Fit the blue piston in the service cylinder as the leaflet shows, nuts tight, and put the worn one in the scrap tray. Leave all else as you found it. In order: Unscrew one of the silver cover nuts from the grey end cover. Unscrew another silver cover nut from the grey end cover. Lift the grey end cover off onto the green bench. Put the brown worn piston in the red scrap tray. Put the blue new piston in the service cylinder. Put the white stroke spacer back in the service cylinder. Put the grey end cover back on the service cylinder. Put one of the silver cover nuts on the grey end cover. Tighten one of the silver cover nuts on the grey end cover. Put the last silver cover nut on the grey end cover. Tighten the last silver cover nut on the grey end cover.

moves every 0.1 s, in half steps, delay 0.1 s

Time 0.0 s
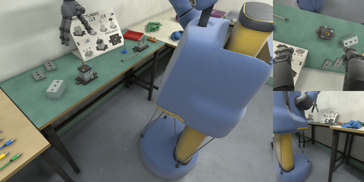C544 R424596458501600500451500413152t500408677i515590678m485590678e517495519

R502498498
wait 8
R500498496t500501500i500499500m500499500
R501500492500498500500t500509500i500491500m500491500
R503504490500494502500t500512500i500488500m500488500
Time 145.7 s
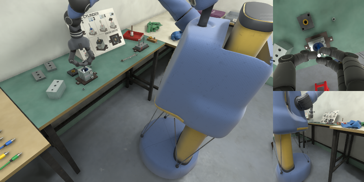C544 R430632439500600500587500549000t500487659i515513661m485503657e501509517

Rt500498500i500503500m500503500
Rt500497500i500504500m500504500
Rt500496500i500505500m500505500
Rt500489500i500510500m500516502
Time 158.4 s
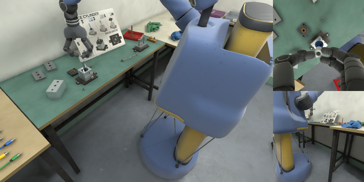C544 R428618440500600500599500513014t500479659i515516660m485515660e504508519

R502516496
R502512498
R502508500
hold
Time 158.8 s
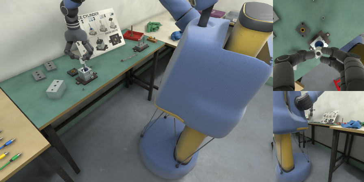C544 R428622440500600500599500513014t500479659i515516660m485515660e503509518

R500500498
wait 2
R502498498
hold
R502498498
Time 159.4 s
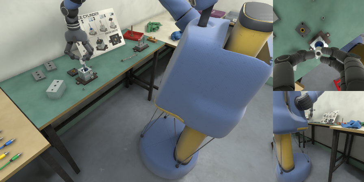C544 R428622440500600500599500513014t500479659i515516660m485515660e502509519

R504500498
hold
R502498498
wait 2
R502506500
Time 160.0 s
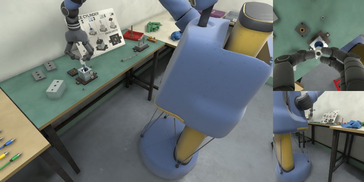C544 R429622440500600500599500513014t500479659i515516660m485515660e503509519

R502516500
R502528500
R502538500
R502544500
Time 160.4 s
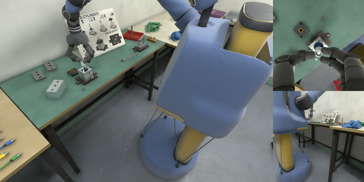C544 R429627440500600500599500513014t500479659i515516660m485515660e501511520

R502546500
R502540500
R502532498
R502522498
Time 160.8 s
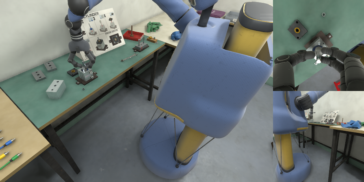C544 R429637440500600500599500513014t500479659i515516660m485515660e497517521

R502516498t500504498i500496498m500498499
Rt500501499i500499499m500499499
Rt500499500i500501500m500501500
Rt500498500i500502500m500502500
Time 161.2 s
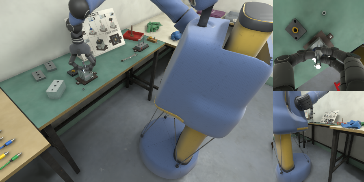C544 R429640440500600500599500513014t500479659i515516660m485515660e496519522

Rt500496500i500504500m500504500
Rt500493500i500509500m500510500
Rt500495500
Rt500498500
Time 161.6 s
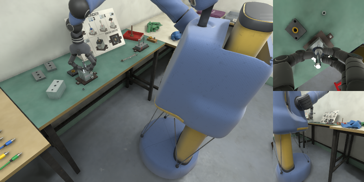C544 R429640440500600500599500513026t500474659i515522660m485521660e496519522

hold
hold
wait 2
R500488498t500497500i500503500m500503500
R500474498t500495500i500505500m500505500
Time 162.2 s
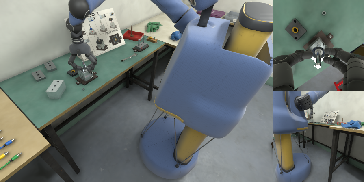C544 R429640440500600500599500513030t500473659i515526660m485526660e496519522

R502460498e513476493
R502448498
R502438498
R502440500500498500500
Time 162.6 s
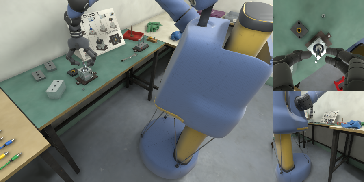C544 R429631440500600500599500513040t500468659i515530660m485530660e499514521

R502450498500480500500
R500464496502462500500
R500474496502452500500
R500482498500450500500
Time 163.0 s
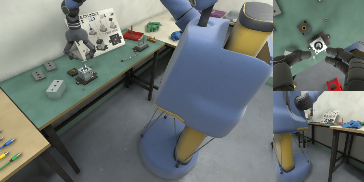C544 R429621440500600500595500532040t500468659i515531661m485531660e504507519

R500488500500468500500
hold
hold
hold
Rt500493507i500507506m500507506
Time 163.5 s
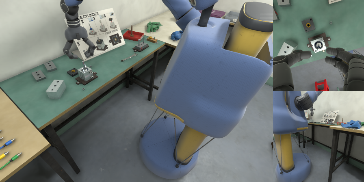C544 R429619441500600500587500549040t500468659i515531660m485531660e506504517

Rt500475518i500526517m500526517
Rt500455519i500546518m500546518
Rt500454511i500550510m500550510
hold
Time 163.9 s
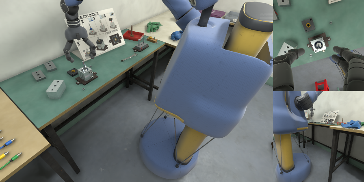C544 R429619441500600500587500549109t500434678i515566679m485566679e506504517

Rt500482497i500516498m500516498
Rt500491498i500505499m500505499
hold
hold
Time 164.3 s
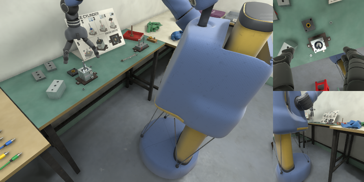C544 R429619441500600500587500549152t500409677i515590678m485590678e506504517

R496502498t500511500i500491500m500491500
R490504501500498500500t500512500i500487500m500487500
R487508505500494500500t500511500i500488500m500488500
R483510508500494500500t500508500i500489500m500489500
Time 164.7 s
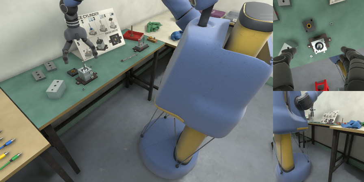C544 R427620441500600500586500550139t500419677i515580678m485580678e505505517

R479512510502492500500t500507500i500488500m500488500e493504489
R473514513502488500500t500506500i500489500m500489500
R469518513500484500500t500506499i500489500m500489500
R466522516500482502500t500506499i500488500m500488500
